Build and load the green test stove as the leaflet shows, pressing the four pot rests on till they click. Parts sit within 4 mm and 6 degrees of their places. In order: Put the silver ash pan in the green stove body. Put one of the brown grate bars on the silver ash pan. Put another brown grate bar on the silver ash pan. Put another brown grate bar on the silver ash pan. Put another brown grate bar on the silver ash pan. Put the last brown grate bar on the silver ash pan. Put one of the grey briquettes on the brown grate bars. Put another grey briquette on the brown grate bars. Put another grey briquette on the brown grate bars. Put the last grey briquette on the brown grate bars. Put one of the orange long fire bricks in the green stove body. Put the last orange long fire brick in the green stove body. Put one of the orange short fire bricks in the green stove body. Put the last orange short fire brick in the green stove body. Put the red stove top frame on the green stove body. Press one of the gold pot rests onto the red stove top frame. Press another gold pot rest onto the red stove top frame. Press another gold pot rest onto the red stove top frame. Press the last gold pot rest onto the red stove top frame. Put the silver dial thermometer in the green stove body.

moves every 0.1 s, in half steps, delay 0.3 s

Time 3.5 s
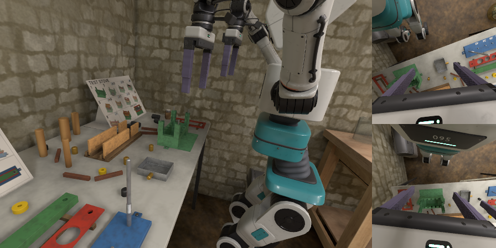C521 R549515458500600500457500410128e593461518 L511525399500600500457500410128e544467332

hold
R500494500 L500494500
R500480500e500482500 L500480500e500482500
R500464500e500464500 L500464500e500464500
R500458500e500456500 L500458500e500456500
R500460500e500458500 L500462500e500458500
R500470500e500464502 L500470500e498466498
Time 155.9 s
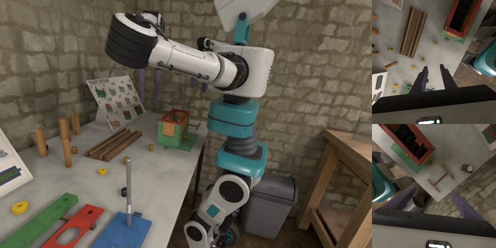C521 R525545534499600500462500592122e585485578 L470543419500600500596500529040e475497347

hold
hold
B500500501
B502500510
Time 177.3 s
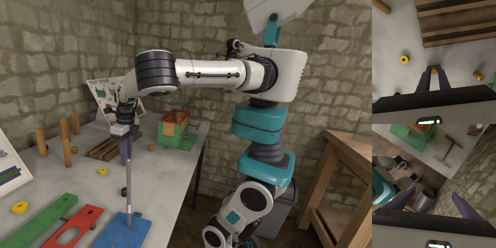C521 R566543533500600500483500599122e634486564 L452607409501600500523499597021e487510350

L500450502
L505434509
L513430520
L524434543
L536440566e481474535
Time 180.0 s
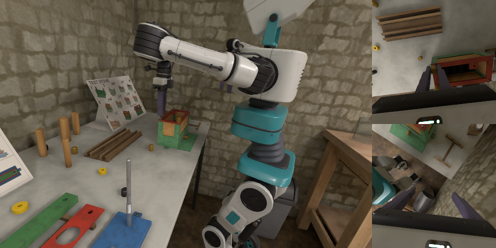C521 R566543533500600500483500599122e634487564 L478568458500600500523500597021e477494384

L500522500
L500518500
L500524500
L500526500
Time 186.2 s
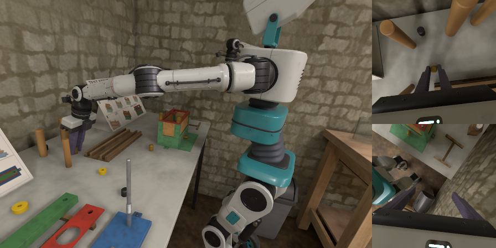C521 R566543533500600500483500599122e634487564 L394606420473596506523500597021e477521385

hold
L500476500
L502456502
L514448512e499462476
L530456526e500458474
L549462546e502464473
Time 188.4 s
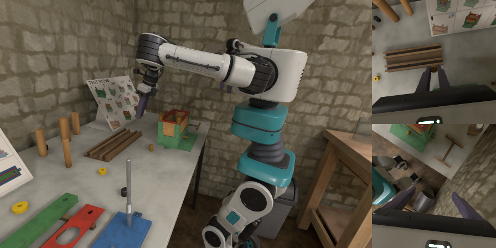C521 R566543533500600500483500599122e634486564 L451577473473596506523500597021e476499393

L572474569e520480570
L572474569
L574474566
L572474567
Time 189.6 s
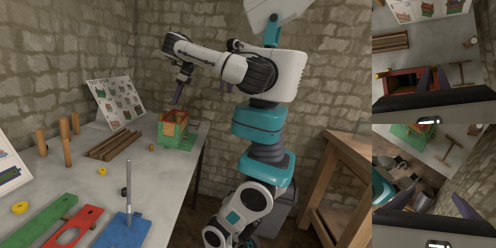C521 R566543533500600500483500599122e634487564 L490566509473596506523500597021e490492432

hold
L500502498
L500506498
L500514498
L500520500
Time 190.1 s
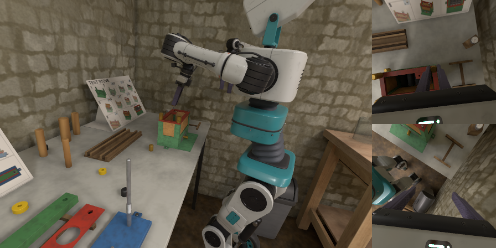C521 R566543533500600500483500599122e634487564 L490567509473596507523500597021e490493432

L500522500
L500520500
L500518500
L500524500
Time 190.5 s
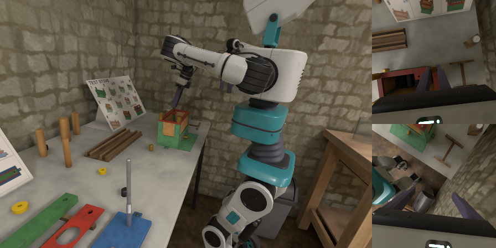C521 R566543533500600500483500599122e634487564 L490571509474596507523500597021e489495432

L500526500
hold
L500524500
hold
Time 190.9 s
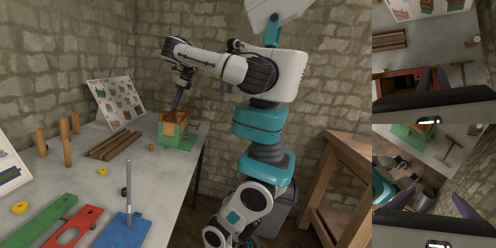C521 R567543533500600500483500599122e634486564 L490572509472596507523499597021e489496433

L500522500
L500514500
L500506500
L500500500
L500496500
hold
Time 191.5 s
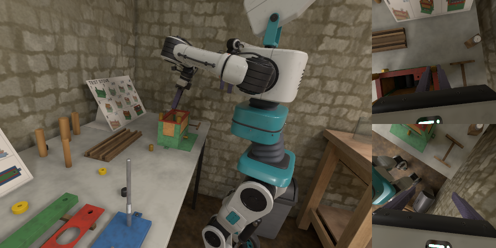C521 R567543533500600500483500599122e634487564 L490572509472596507523500597021e489496433

hold
L500498500498500500513
L500500500
hold
hold
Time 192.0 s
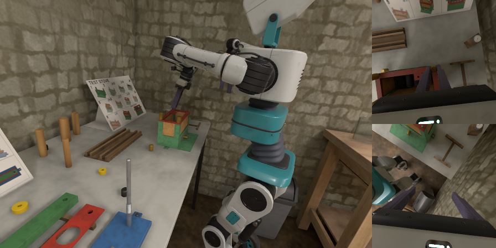C521 R566543533500600500483500599122e634487564 L490572509473596507523500597021e489496433

hold
hold
hold
L500478500
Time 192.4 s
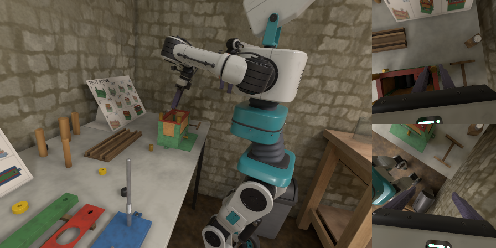C521 R566543533500600500483500599122e634487564 L490571509473596506523500597034e490496433

L500456498
L499454494
L496466486500498498500
L489480465499492494500
L481494438499486492503
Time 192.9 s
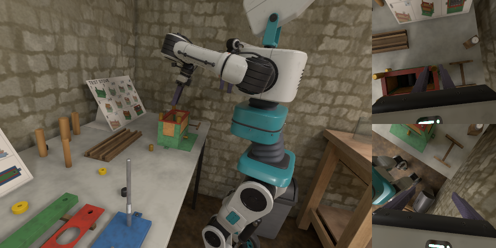C521 R566543533500600500483500599122e634487564 L490565509473596506523500597034e490493433

L474500415499480490500
L472502403498478488500e466494416
L472502401498478488500
L472502401498478488500
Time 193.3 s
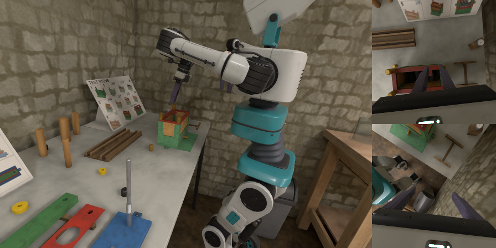C521 R566543533500600500483500599122e634487564 L488562501476597504518500598034e486491425

L472502401498478488500
L472502403498478488500
L472502403498478488500
L472502403500478488503
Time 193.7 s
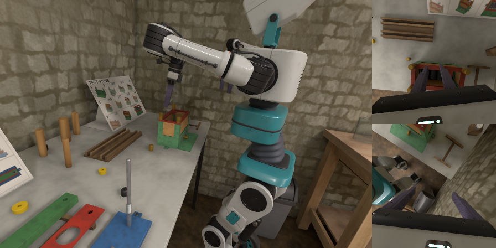C521 R566543533500600500483500599122e634487564 L481562477485599500499499600037e479491405

L472504405500480488500
L473510411500480488500
L480530432501484492500
L488552455499490496500e508520456
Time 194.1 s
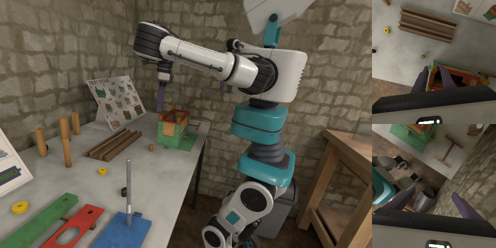C521 R566543533500600500483500599122e634487564 L474562455494600500482499598038e478493383

L493576477500496498500e502520486
L497594492e496532503
L500598500
L500592502
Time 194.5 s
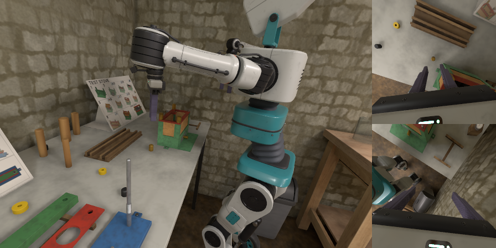C521 R566543533500600500483500599122e634487564 L471571442500600500472500596040e480498368

L500572500
L500550500
L500526500
hold
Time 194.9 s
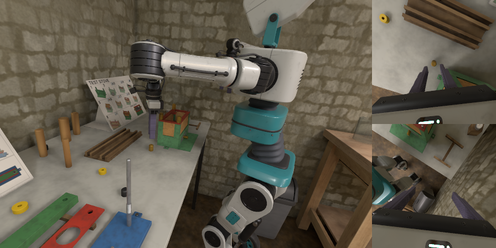C521 R566543533500600500483500599122e634487564 L471592441500600500472500596040e479506369

hold
hold
hold
hold
L498498502
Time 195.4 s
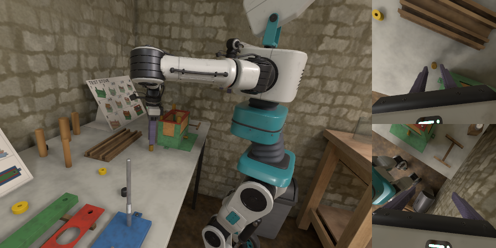C521 R566543533500600500483500599122e634487564 L471597441500600500472500596040e479509369

hold
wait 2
L500524500
L500546500500498500500
L500550498
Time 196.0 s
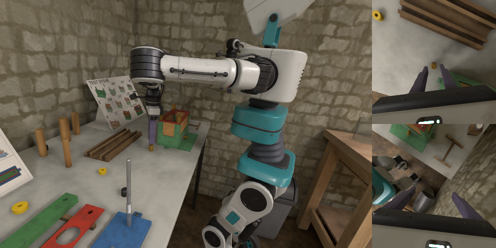C521 R566543533500600500483500599122e634487564 L470596442500600500472500596040e479508370

L500542498
L502524498
L500508500
hold
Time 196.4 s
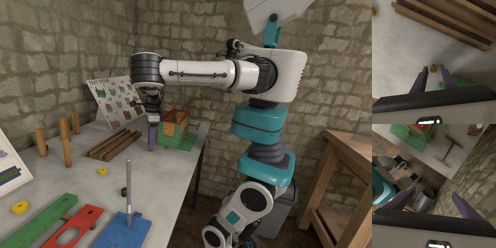C521 R566543533500600500483500599122e634487564 L470605441500600500471500596040e478512371

L500500500500500500460
hold
hold
hold
hold
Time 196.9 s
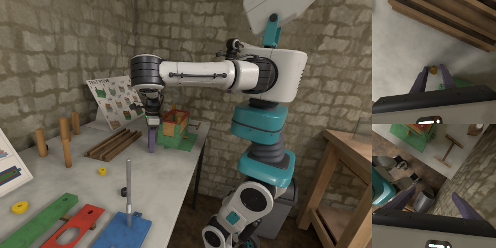C521 R566543533500600500483500599122e634487564 L470607441500600500471500596040e478513371

hold
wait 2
L500474500e500484498
L500446500e501472492
L500422500e502468488
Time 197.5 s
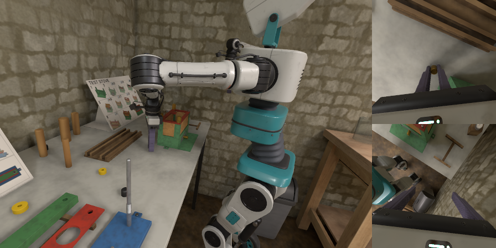C521 R566543533500600500483500599122e634487564 L470607441500600500471500596021e478513371

L500406500e505460489
L500398500
L502396502
L505396509
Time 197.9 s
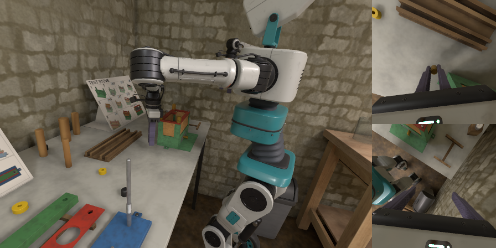C521 R566543533500600500483500599122e634486564 L470597441500600500471500596021e479508369

L513402518
L526416539
L538434557
L549460572
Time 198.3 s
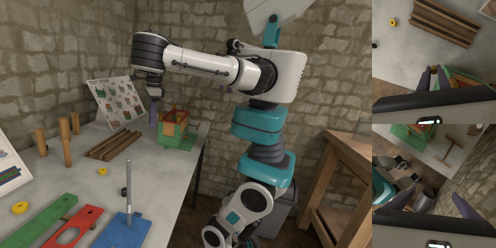C521 R566543533500600500483500599122e634487564 L471574442500600500471499596021e480500368

L554482581e492478584
L556500585e496482589
L557508587
L559510587
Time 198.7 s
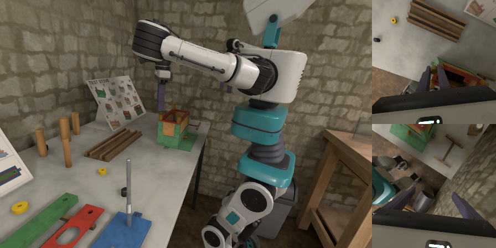C521 R566543533500600500483500599122e634487564 L479559454500600500471500596021e478493379

L559510587
L556510585
L556510585
L557510587
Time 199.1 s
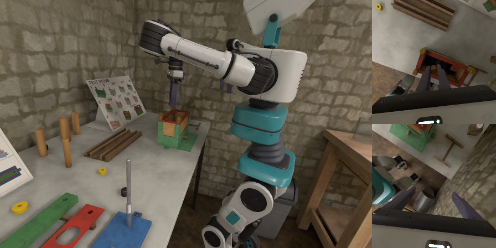C521 R566543533500600500483500599122e634487564 L492560473500600499471501596021e478490399

L554510583
L546510570
L536512552502502500500
L518520528
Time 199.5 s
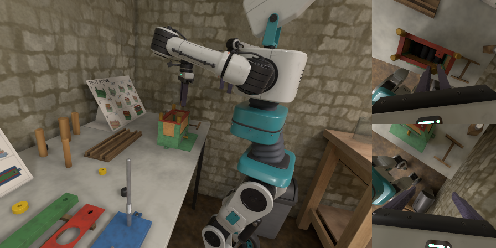C521 R566543533500600500483500599122e634487564 L504562492500600499471501596021e484491420

L505526509
L500518502
hold
hold
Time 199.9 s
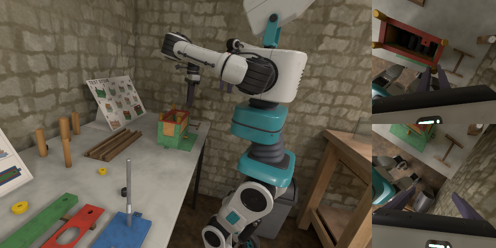C521 R566543533500600500483500599122e634487564 L512566504500600500472500596021e490493432

hold
L500502498
L500506498
L502514498
L502518498
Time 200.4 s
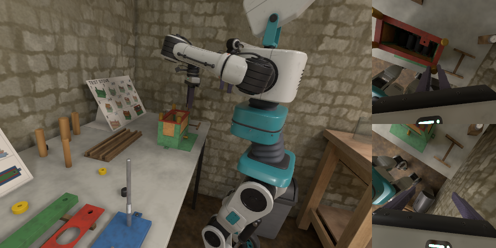C521 R566543533500600500483500599122e634487564 L512568504500600500472500596021e490494432

L500520500
L500522500
L500520500498500500500
L500526500
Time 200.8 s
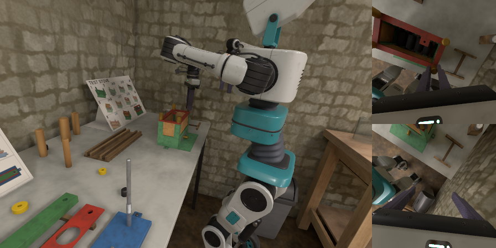C521 R566543533500600500483500599122e634487564 L512571504500600500472500596021e489496432

hold
hold
L500516500
L500506500
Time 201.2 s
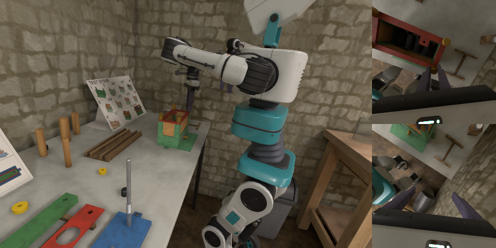C521 R567543533500600500483500599122e634487564 L512572504500600500472500596021e489496433

L500500500
L500496500
hold
hold
L500498500500500500513
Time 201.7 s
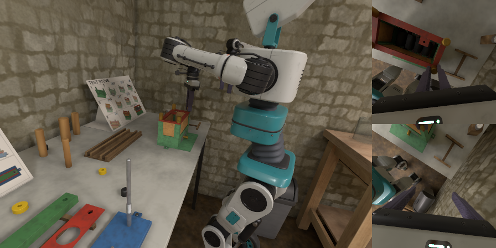C521 R566543533500600500483500599122e634487564 L512572504500600500472500596021e489496433

hold
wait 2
L502502500
hold
hold
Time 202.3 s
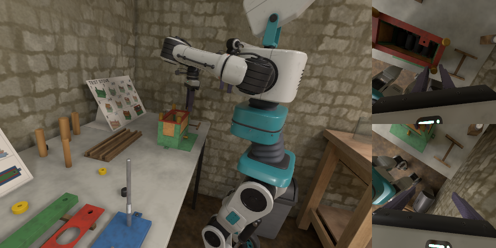C521 R566543533500600500483500599122e634487564 L512572504500600500472500596034e489496433

hold
hold
hold
L500502498
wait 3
L500476500
R496502503 L500450500
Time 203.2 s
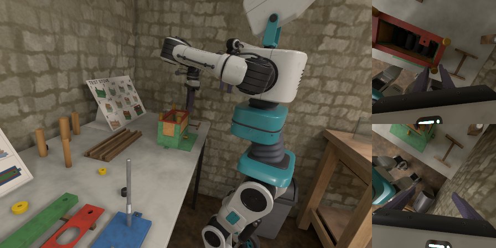C521 R566543533500600500483500599122e634487564 L512572503500600500472500596034e489496433

R477510509500504502500 L499440496
R452520517499508504500 L496444486
R425530527499512506500 L490456461
R408536533499514508500 L482468432
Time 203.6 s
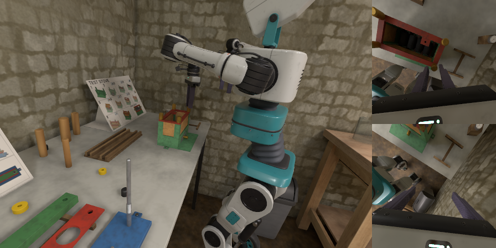C521 R566543534500600500483500599122e634487564 L512567503500600500472500596034e489494432

R400538536499514510500e442494502 L480476412
R400538536502516512500 L478480402
R400538538502516512500 L478482400e474486405
R400540538502516512500 L476484398e480490402
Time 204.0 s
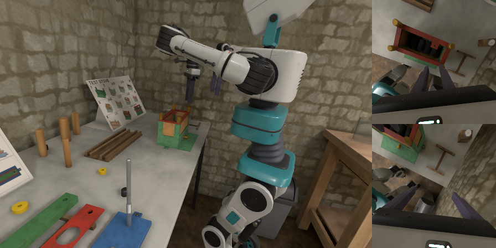C521 R548551540495600499493501600122e624486566 L510556492500600500472500596034e486488424

R400538538502516512500 L476482398e486496401
R400538538502516512500 L478482398e494498400
R400538538501516510500 L478482398
R398538539501514510500 L476484398
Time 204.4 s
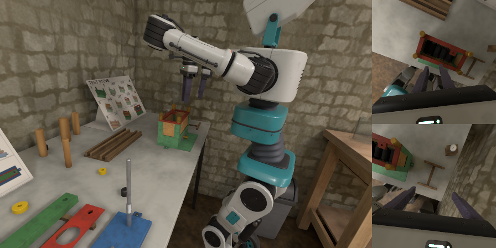C521 R527559548488599501505500600122e610487565 L505552470500600501472499596034e480486402

R398538539504514512500 L476482398
R398538539504516512500 L476482400
R400536538504516512500 L478482402
R404538538504516512500 L479484406
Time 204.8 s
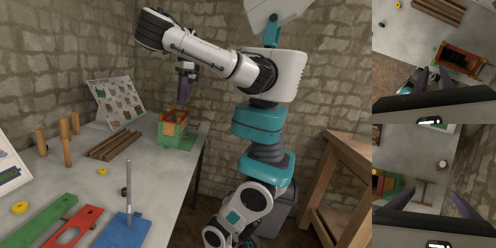C521 R505568557482598503516500599122e593491562 L499548448500600501472499596034e480487378

R422544531503512510500 L483488426
R443548522503508508460 L487492449
R469548512503506506460 L492496475
R491544505501502504460
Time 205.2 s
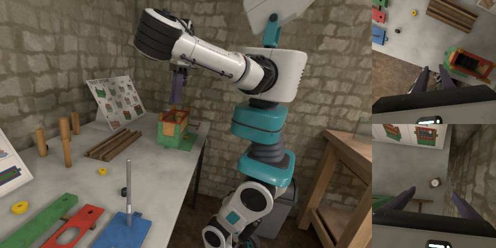C521 R484577565476597507528500596122e576499555 L495544427500600501472499596034e486492356

R498526502500500502500
R500508502500500500460
R500500498500500500460
hold
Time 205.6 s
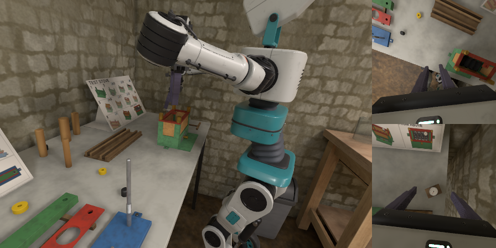C521 R479587567474596508531500595103e569507550 L494544422500600500472500596034e489494349

hold
hold
hold
hold
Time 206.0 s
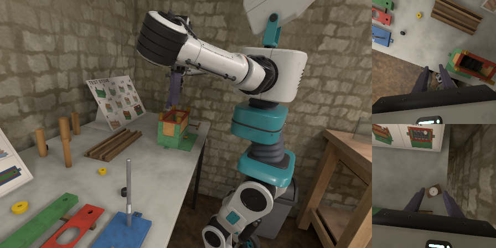C521 R478587567474596509531500595053e569507550 L494544422500600500472500596034e489494350

hold
R498518500
R498534500
R498538498
R498530500
R500518500
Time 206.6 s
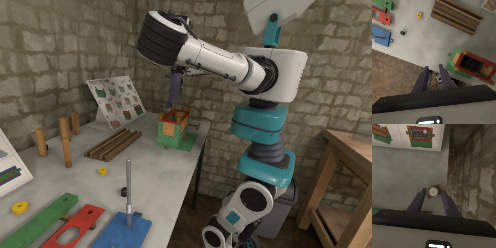C521 R478590567474596508531500595053e569508550 L494544422500600500472500596034e489494350

hold
hold
R500500500500500500460
R500500500500500500460
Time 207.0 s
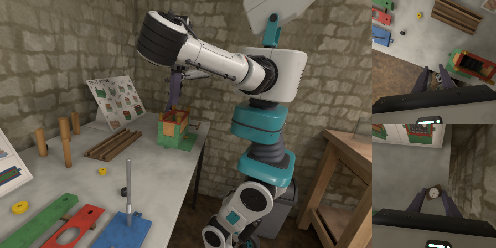C521 R478595567474596508531500595053e568512549 L494544422500600500472500596034e489494350

R500500500500500500460
hold
hold
R500500500500500500464
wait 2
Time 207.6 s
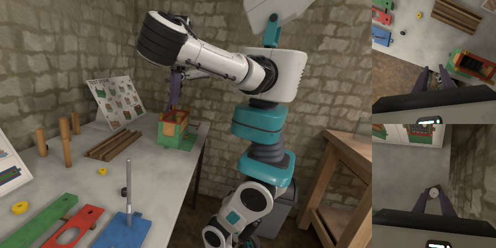C521 R478595567474596509531500595033e568512549 L494544422500600500472500596034e489494350

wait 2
R500476500
R500450500
R500430500
R502424500e503456504
R500412500e504448499
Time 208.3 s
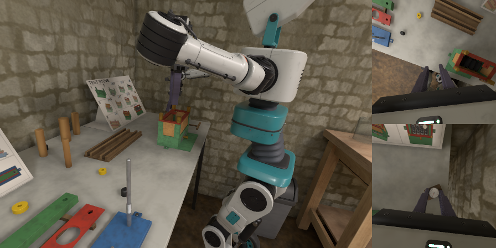C521 R478592567473596509531500595032e568511549 L494544423500600500472500596034e489494350

R501404494 L500498500
R506410473500504500500
R509422450500510500500
R514442427500514498500
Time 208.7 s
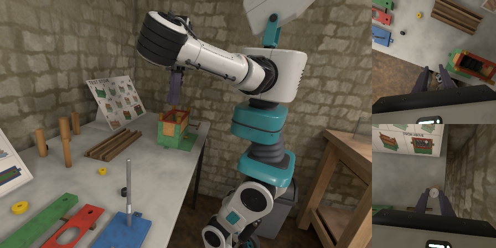C521 R478576567473596509531500595032e570501550 L494544422500600500472500596034e489494350

R518460411500516498500
R519474402500516500500
R518480400498516500500
R520484400498518498500
